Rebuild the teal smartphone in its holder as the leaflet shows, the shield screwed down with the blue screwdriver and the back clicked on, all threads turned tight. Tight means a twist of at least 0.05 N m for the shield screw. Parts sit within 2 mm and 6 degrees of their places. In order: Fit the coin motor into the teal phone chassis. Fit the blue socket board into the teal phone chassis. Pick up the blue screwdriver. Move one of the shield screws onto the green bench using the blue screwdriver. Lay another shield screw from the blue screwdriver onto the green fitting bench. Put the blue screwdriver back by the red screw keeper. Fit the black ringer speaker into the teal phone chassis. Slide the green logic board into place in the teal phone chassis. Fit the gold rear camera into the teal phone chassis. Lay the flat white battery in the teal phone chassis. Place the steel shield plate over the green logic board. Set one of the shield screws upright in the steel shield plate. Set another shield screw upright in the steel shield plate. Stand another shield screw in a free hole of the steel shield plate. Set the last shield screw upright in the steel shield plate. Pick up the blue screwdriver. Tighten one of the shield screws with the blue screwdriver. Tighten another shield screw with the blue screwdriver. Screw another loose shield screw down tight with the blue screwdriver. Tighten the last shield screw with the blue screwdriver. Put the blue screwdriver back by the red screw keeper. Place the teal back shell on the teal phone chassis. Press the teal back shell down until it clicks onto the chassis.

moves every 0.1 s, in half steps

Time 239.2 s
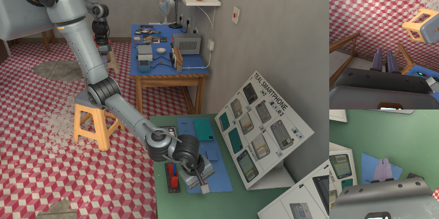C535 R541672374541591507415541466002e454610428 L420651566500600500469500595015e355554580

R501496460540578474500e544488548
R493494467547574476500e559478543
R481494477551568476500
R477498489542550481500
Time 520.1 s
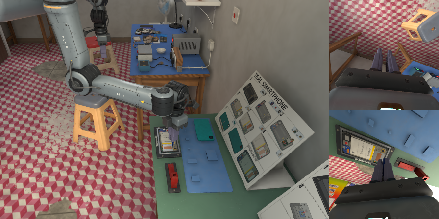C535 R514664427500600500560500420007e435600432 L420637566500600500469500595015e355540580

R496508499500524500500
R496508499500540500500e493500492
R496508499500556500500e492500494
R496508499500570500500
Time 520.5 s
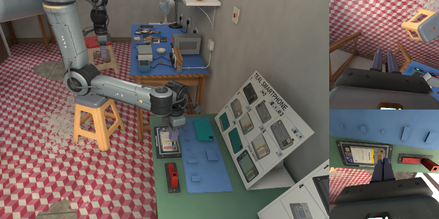C535 R515664427500600500529500404007e434601433 L420637566500600500469500595015e355540580

R496508499500582500500
R496508499501590502500
R496508499501596502500
R494508500501600502500
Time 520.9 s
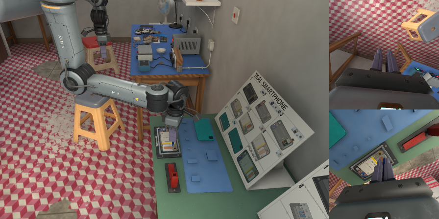C535 R515664427500600500461500408007e430601434 L420637566500600500469500595015e355540580

R494508500500600500500
R494508500500598500500
R494508500501600502500
R494508500501600502500
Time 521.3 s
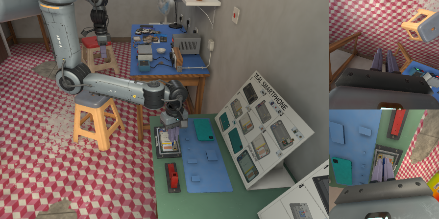C535 R514664427501600499408500460007e426601435 L420637566500600500469500595015e355540580

R494508500501598502500
R494508500501598502500
R494508500503600501500
R494508502503600501500
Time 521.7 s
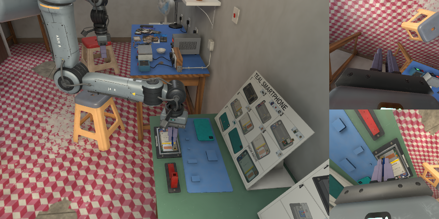C535 R514664427501600500406501533007e424601435 L420637566500600500469500595015e355540580

R494508502501600502500
R494508502501598502500
R494508502501596502500
R494508502501586502500
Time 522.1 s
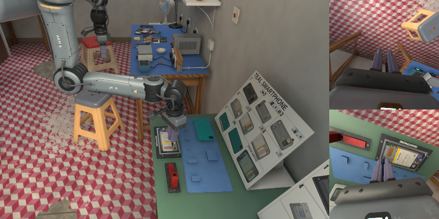C535 R514664427500600499452501588007e424601435 L420637566500600500469500595015e355540580

R494508502501572502500
R494508502500554500500
R494508502500534500500
R496508501503518501500
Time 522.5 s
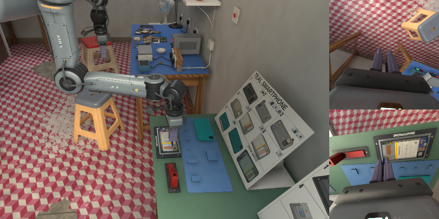C535 R514664427501600499485501599007e424601435 L420637566500600500469500595015e355540580

hold
hold
hold
R494508502500512500500
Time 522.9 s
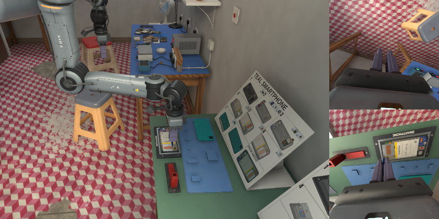C535 R514664427500600500487500599007e425601435 L420637566500600500469500595015e355540580

R494508502501526502500
R496508501501540502500
R496508501501554502500
R496508501501570502500
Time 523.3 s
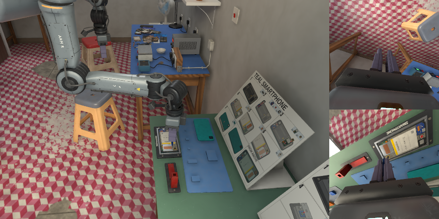C535 R514664427500600500522500598007e426601435 L420637566500600500469500595015e355540580

R497508503500584500500
R497508503500592500500e523500511
R496508501502596499500
R496508501503598501500
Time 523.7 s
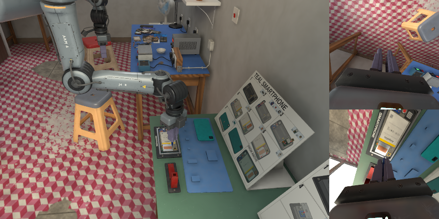C535 R514664427500600500580500560007e430601435 L420637566500600500469500595015e355540580

R496508501500598500500
R496508501500598500500
R496508501500600500500e517498518
R498508501501600502500e506500513
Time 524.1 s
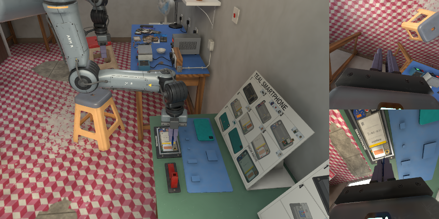C535 R514664427500600500599500489007e435600437 L420637566500600500469500595015e355540580

R498508501500600500500e500500513
R496508501500600500500e498502511
R496508499500598500500e499502511
R496508499500598500500e498500513
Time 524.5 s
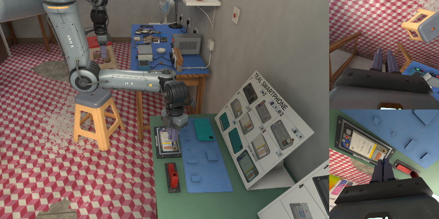C535 R514664427500600500565500424007e435600437 L420637566500600500469500595015e355540580

R496508499500600500500e499500511
R496508499500600500500e499500509
R496508499501598502500e498500505
R496508499501586502500e499498504
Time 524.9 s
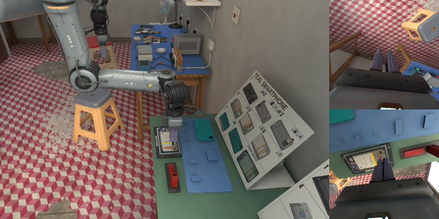C535 R514664427501600501498501400007e435600438 L420637566500600500469500595015e355540580

R496508499499572503500e501500504
R496508499499552503500e502500506
R494508500501534502500e503500508
R494508500501518502500
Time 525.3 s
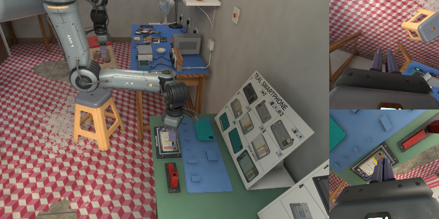C535 R515664427500600500464501407007e435600438 L420637566500600500469500595015e355540580

hold
hold
R498504501
R500500500
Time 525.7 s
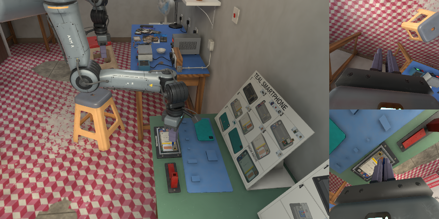C535 R515664427500600500463500407007e436600438 L420637566500600500469500595015e355540580

R500498500
R500494500
R502494499499490498500
R502498499499476498500
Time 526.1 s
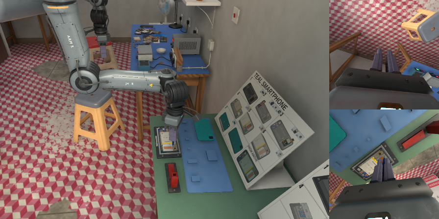C535 R515663427500600500468500405007e436600436 L420637566500600500469500595015e355540580

R498502501500460500500
R498500501500444500500
R500500500500430500500
R501500502500420500500
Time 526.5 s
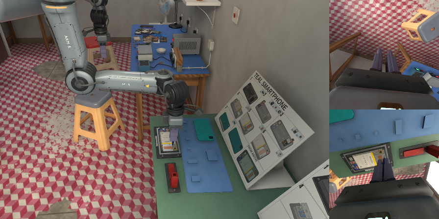C535 R515663427500600500515500401007e433601435 L420637566500600500469500595015e355540580

R500500500500410500500
R500500500502402499500
R499500503502398499500
R499500503499398498500
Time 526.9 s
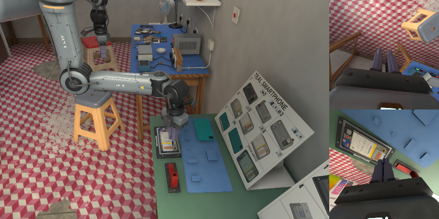C535 R514663427500600500579500438007e429601435 L420637566500600500469500595015e355540580

R498500501500398500500
R499500498500400500500
R500500500502400499500
R498500501502398499500
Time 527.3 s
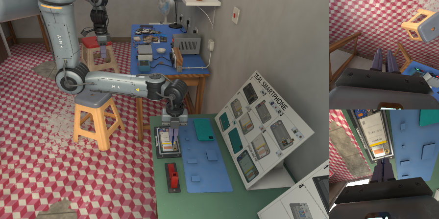C535 R514663427500600500599500512007e425601435 L420637566500600500469500595015e355540580

R498500501500398500500
R500500500500398500500
R499500498500400500500
R500500500500400500500
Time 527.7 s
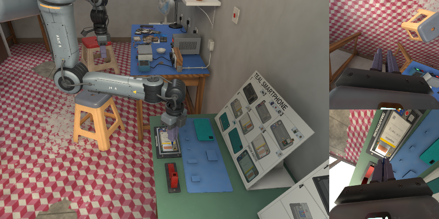C535 R514663427500600500562500579007e424601435 L420637566500600500469500595015e355540580

R499500498500398500500
R499500498502398499500
R500500500500398500500
R500500500500398500500
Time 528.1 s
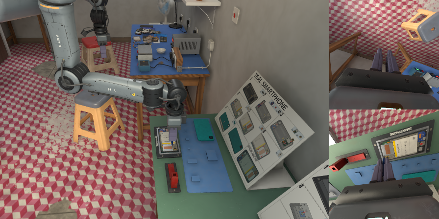C535 R514663427500600500487500599007e425601436 L420637566500600500469500595015e355540580

R501500497500400500500e521500499
R502500499500400500500
R502498499500398500500
R500500500501398502500
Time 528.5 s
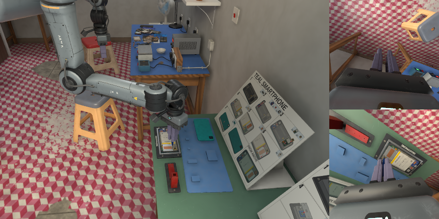C535 R514663427500600500421500561007e429601435 L420637566500600500469500595015e355540580

R500500500501398502500
R502500499500398500500
R502500499500400500500
R500500500500400500500e516500497
